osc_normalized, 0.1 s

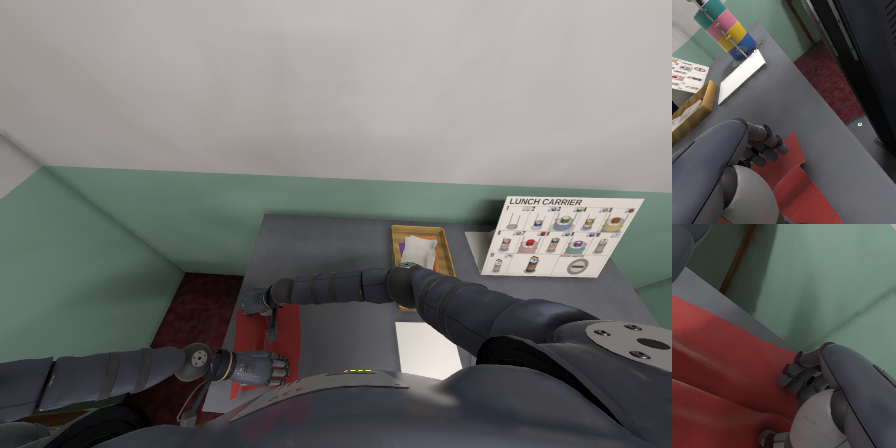R 344 200 16, 1 3 -100, 22 98 3, 49, tips 15 15 125, 21 79 126, 4 79 125, -12 80 122, -27 82 109. L 166 173 21, -3 -14 -99, 22 97 -14, 75, tips 15 0 124, 21 -90 126, 4 -90 126, -13 -90 122, -27 -90 109. Base. Head -9 54. Camera 120 -12 785, 58 -9 -81, -15 -99 0

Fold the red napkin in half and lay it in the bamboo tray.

[0.000, 0.000, 0.000, 0.000, 0.000, 0.000, -0.10, 0.000, 0.000, 0.000, 0.000, 0.000, 0.000, 0.000, 0.000, 0.000, 0.000, 0.000, 0.000, 0.000, 0.000, 0.000, 0.001, 0.011, 0.002, 0.000, 0.000, 0.000, -0.95, 0.000, 0.000, 0.000, 0.000, -0.008, 0.000, 0.000, 0.000, 0.000, 0.000, -0.006, 0.000, -0.002, -0.009, -0.003, 0.000, 0.000, 0.000, 0.000, 0.000]
